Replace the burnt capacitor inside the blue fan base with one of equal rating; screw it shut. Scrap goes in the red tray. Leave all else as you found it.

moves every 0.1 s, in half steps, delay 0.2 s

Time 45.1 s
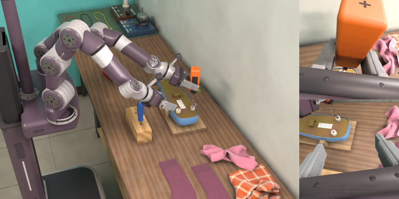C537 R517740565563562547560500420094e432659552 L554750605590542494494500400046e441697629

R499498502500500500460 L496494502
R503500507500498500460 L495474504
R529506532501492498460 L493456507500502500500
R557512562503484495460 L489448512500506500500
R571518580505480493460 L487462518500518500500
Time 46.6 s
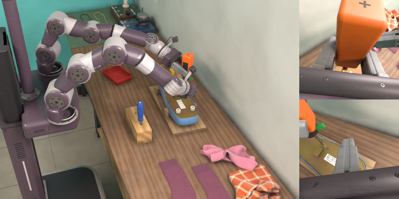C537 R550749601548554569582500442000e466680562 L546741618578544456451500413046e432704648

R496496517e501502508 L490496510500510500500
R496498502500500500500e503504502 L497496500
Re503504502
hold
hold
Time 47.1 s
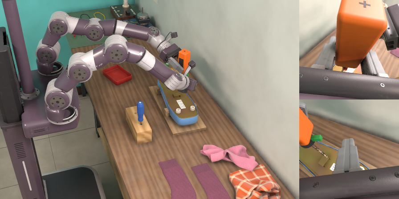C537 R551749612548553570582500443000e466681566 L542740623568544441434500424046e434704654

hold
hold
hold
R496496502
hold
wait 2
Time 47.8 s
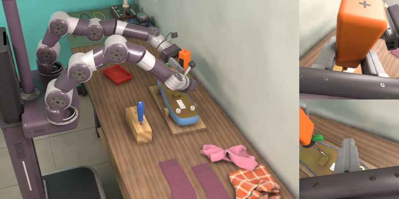C537 R551749612548553570582500443000e466681566 L542740623568544441435500424046e434704654

R490492510
R484488523
R479484529
R476486530
R480488525
R483494517
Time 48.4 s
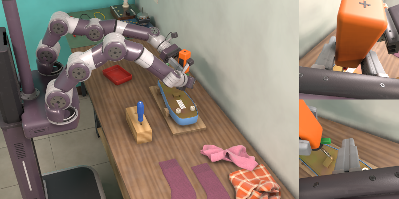C537 R549748615548553570582500443000e464679568 L542740623568544441434499424046e434704654

R485496514
R485498511
R487498508
R492498504 L497496500500500497500
hold
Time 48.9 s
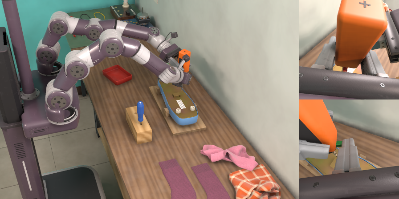C537 R545746621548553570582500443000e461676570 L542740623568544441435499424046e434704654

hold
R504498481500498500540
R510498458500500500540
R509502450497504500532
R503506451494510505500 L500494500500496497500
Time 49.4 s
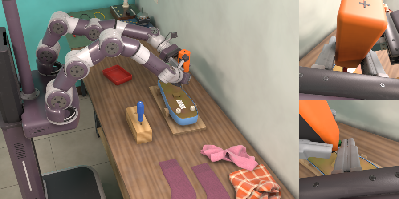C537 R544746621548553570582500443000e462676570 L542740623568543441434500425046e434704654

R502510455489518509500 L470498494498484499500
R501514464488524511500 L441498490498470499500
R496508478491518506500 L425498489500464500500
L425500489500464500500e411464474
R497500500497502500500 L436504489500462500500e424472476
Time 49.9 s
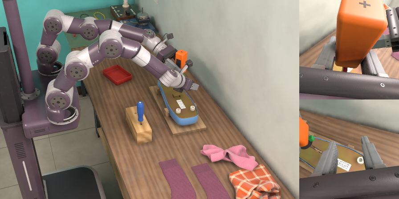C537 R547749608553560560575501434046e461675566 L537740622574542448443500418046e425701651

Re503500502 L443506491500464503500e437472478
R499498502 L443508487504470515500
L441508483505476523500
L446502476506476516500
L453500477504470505500
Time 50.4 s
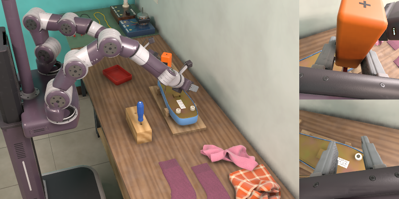C537 R547749607554562557573500431046e461674567 L521742619585546475472500404046e406691645

L454498475501466498500e477492477
Re502502501 L452498474499464494500e484492471
L452498471499462492500e490494469
Re502504501 L454498472499462492500e498494462
Re500504500 L454498472500462493500e506494457
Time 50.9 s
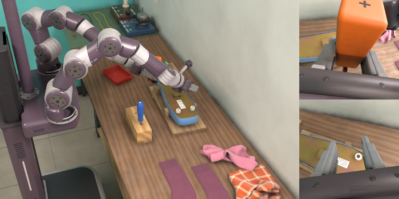C537 R547749607554562557573500431046e461674567 L509742614586551496495501400046e400683639

Re500504500 L454502475500464493500e509496453
Re500504500 L451508475500472493500e507498456
L453516477501480496500
L453526479
L457532482
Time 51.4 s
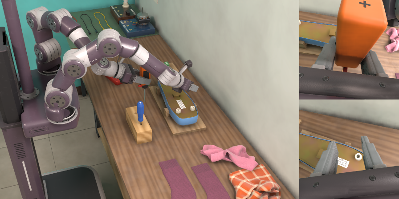C537 R547749607554562557573500431046e460675567 L498743606586545525528500404046e401681629

L471522489
L488508496
hold
hold
L490506503
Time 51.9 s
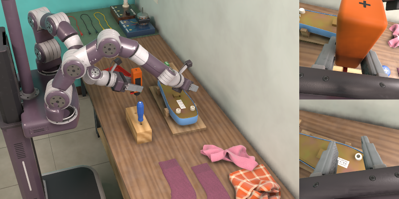C537 R547749607554562557573500431046e460675567 L488749602585543530534500406046e400684625

L483516503500500497500
L483524503
L489528502
L494534501
L497540500
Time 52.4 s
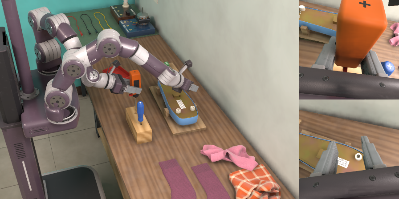C537 R547749607554562557573500431046e460675567 L487752602585542530534500406046e399685624

L497552500
L496560502
L496550502500500500500
L496534502
L496514502
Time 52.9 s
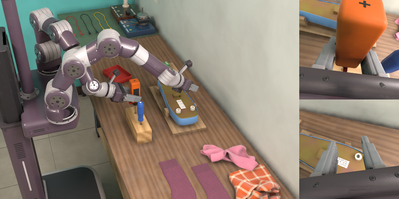C537 R547749607554562557573500431046e460675567 L486763602585542530534500406046e402692621

hold
hold
hold
L498500503500500500528
hold
hold
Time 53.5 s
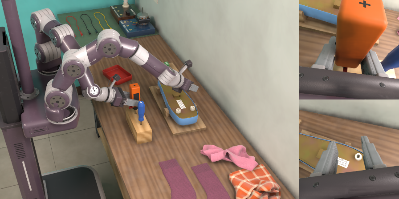C537 R547749607554562557573500431046e460675567 L486769602585542530534500406046e403695619

hold
L483496496498500506500
L460490487495500514500
L442486481492500521500
L436484479493500524500
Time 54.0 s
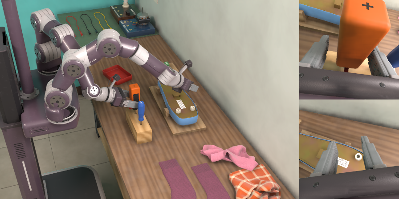C537 R547749607554562557573500431046e460675567 L485770602585544530534500406074e403694620

L438486491494500523500
Re500502500 L443484508493500520500e476450520
Re500504500 L449484535495502514500e478444528
L456484562498504506500
R490506515498508503500 L463484579502504501500
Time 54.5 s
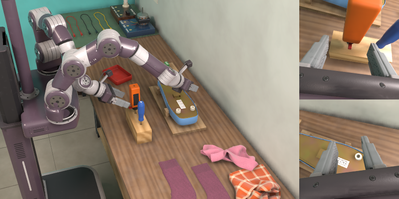C537 R547749607554562557573500431046e460675567 L471766599575560527533500406074e396683623

R477524535494520508500 L472484588501504498500
R466536552491528513500 L491486592501502498500
R461542556488532516500 L516492595503502500500
R460540553490532515500 L539496591503502500500
R463538549490530515500 L556498581
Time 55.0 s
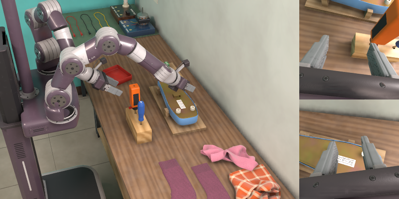C537 R544754613557566549564501423046e458675572 L463762618576561523529499404074e390671635

R468532546492528511500 L559500569501502498484
R473526538493522510500 L549500552
R478522528494516508500 L537500538
R478520524494514508500e502504518 L532500530e546486498
R479518522494514508500e496516527 L534500531500502500500
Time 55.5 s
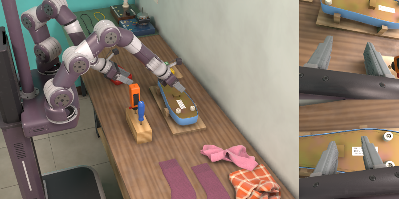C537 R536763624559575530544501410046e456674586 L475762636576562521527500404060e395670641

R482524522495512507500e497518525 L549502542
R483532520497510505500e504522525 L565500561501502498500
R488526514498508503500e506516519 L575500570
Re503508510 L579502573503502500500
L580502571501504498500
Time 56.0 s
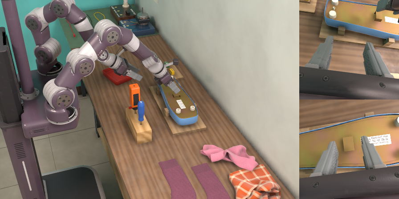C537 R531770631556580519532500405046e456677593 L488763648576562520525500403058e404671644

L579500573
L576500573501502498500
L577500571501502498500
L555500551501502498500
L523498523
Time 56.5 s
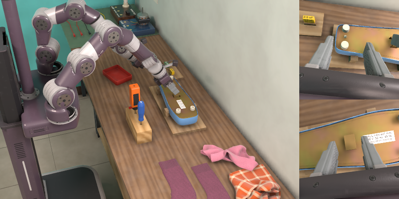C537 R531771632556581517530500405046e457678594 L507764665577562518523500403058e416678653

hold
hold
L498498499
hold
hold
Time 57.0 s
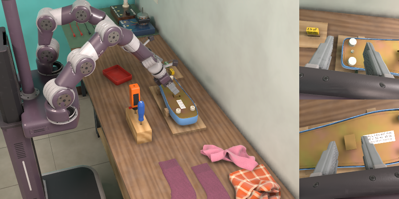C537 R531771632556581517530500405046e457678594 L516765673577561517522500402058e420682656

R500500497
hold
R498500499
hold
hold
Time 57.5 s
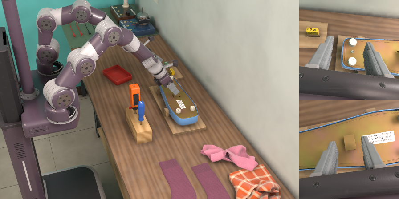C537 R531772632556581517530500405046e457678594 L516765673577561517522500402058e420682656

R504508501
R510518503
R515524503
R517522504
R517520504
R515518503
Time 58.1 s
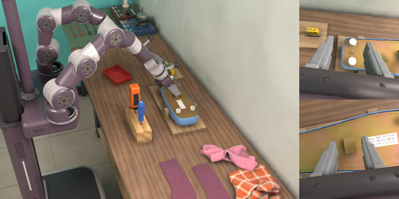C537 R533775632556581517530500405046e459681595 L516765673577561517522500402058e420682656

R507512500
R503502500
hold
hold
hold
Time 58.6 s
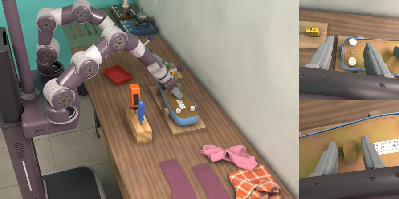C537 R537779633556581517530500405046e462686596 L516765673577561517522500402058e420682656

hold
hold
R497496498
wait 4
R499500502500500500460
R499498502500500500460
R498498499500500500466
